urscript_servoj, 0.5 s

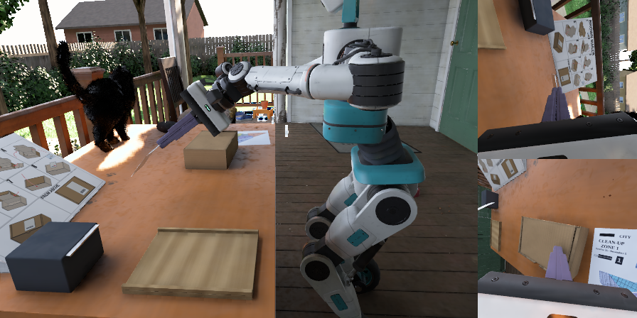R joints 65 24 -58 79 -91 78 -141, 533 -2 85, -1 60 -80, 12 -79 -60, 0. L joints 100 93 -102 127 -137 53 -31, 520 440 178, 81 15 -57, 57 8 82, 0. Torso joints 274. Base. Camera 127 1146 413, 25 -90 -35, -97 -25 -5
servoj([1.1326, 0.4190, -1.0157, 1.3773, -1.5885, 1.3643, -2.4643]) # right
rq_move(255) # right
servoj([1.7401, 1.6287, -1.7816, 2.2109, -2.3940, 0.9180, -0.5455]) # left
rq_move(254) # left
set_torso([0.274])
set_base([0.000, 0.000, 0.0000])

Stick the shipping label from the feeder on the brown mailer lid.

servoj([1.1259, 0.4107, -1.0284, 1.3635, -1.6014, 1.3606, -2.4664]) # right
servoj([1.8282, 1.2583, -1.8209, 2.2856, -2.3523, 1.2422, -0.2532]) # left
rq_move(255) # left
set_torso([0.273])
set_base([0.000, 0.000, -0.0002])
